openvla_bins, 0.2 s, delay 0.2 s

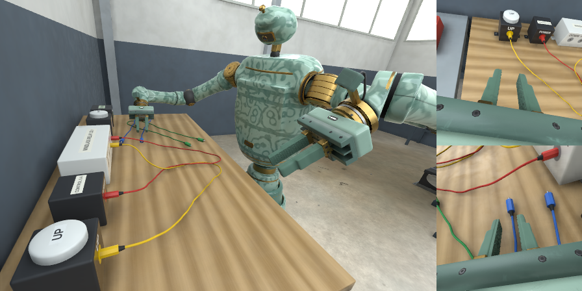R -348 -75 909, 21 86 -46, -94 4 -34, 27. L 107 30 338, -85 53 5, -20 -42 89, 26. Base. Camera 369, 10 -91 -40

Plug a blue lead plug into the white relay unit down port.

131 140 119 128 128 128 61 128 128 128 128 128 128 61 128 128 128
